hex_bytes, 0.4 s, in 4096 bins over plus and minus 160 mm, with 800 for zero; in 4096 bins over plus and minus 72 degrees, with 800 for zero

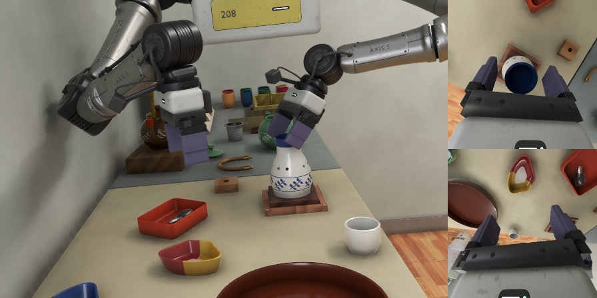R -83 215 823, 2 100 -1, -34 1 94, 94. L 103 270 1068, -56 80 -19, -32 0 95, 84. Base. Camera 424, -3 26 97, 99 10 0

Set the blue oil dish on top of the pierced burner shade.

8008008008008008000009567FB6AE7FD8027FF040800800800
